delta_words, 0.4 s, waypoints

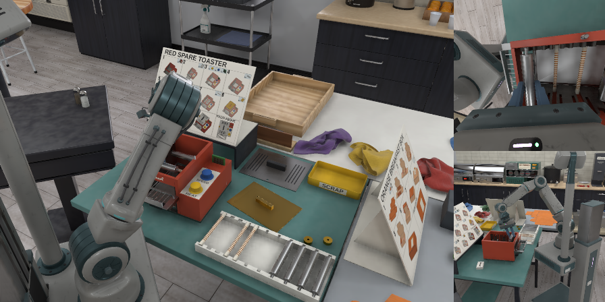R -219 735 972, -13 95 -28, 42 31 85, 23. Base. Camera 913, 0 58 82, 100 0 0

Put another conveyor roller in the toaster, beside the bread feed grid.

R down 8 tipaway 0 close 8 B500500500
